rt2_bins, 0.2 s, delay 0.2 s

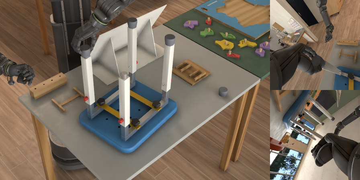R 413 -231 179, 99 14 -2, -12 96 27, 0, tips 18 37 67, 15 40 105, 5 37 63, -8 34 56, -18 33 50. L 509 6 387, -1 0 -100, 9 100 0, 33, tips 12 -18 104, 18 -63 105, 3 -63 106, -11 -57 102, -23 -58 92. Base. Camera 1681 -83 1203, -73 17 -66, 22 98 1

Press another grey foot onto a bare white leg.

0 128 128 128 128 128 128 255 128 128 128 128 128 128 128 128 128 128 128 128 128 128 128 128 128 123 128 128 128 198 128 128 128 128 128 128 128 128 128 128 128 128 128 128 128 128 128 128
